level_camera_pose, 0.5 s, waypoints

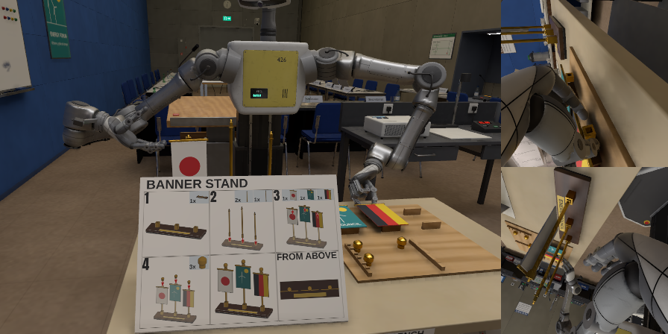R -298 215 1041, 94 -33 -9, 34 93 16, 104, tips 9 -10 133, 25 112 135, 7 113 135, -11 113 131. L 413 481 1098, 12 60 -79, 99 0 15, 17, tips 15 -28 134, 17 -74 135, 7 -47 80, -11 -44 71. Base. Camera 509, 1 31 95, 100 -2 0
R426554510594467491534593516104t500500500i500500500m500500500r500500500 L603620524512560421599500515017t500500500i500500500m500500500r500500500 B500500500

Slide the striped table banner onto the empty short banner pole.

L604622522513560421599500515016t500501500i500501500m500501499
